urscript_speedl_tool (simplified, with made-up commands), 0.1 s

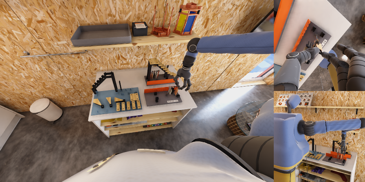R 379 662 577, 1 99 -11, 61 -10 -79, 30, tips 0 -11 173, 15 66 178, -15 18 177. Head -9 52. Camera 841, 0 79 62, 100 1 0

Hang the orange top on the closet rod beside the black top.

speedl(in_tool([0.026, -0.042, 0.005, -0.08, -0.01, 0.01]), a=5)
rq_move(231)
set_thumb([0.000, 0.000, 0.000])
set_index([0.000, 0.000, 0.000])
set_middle([0.000, 0.000, 0.000])
set_head([0.00, 0.00])
